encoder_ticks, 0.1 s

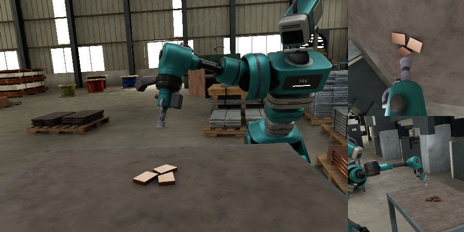R joints 5 110 21 95 91 -71 -55, 479 -537 966, 27 -22 -94, -90 30 -33, 40. Torso joints 353. Camera 1122 -508 1127, -98 1 -20, 2 100 -5
2106,3297,2288,3129,3083,1235,1425,40,353

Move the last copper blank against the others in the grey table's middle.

done
